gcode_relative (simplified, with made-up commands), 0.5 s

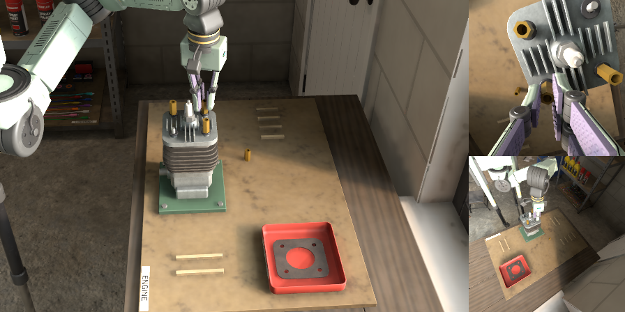R 626 73 235, 0 0 -100, -95 32 0, 12. Base. Camera 593 -1036 1005, 7 76 -64, 100 -7 2

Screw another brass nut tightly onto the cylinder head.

G91 G1 X-0.1 Y-0.3 Z-0.2 A0.0 B-0.2 C-29.8 S0.2
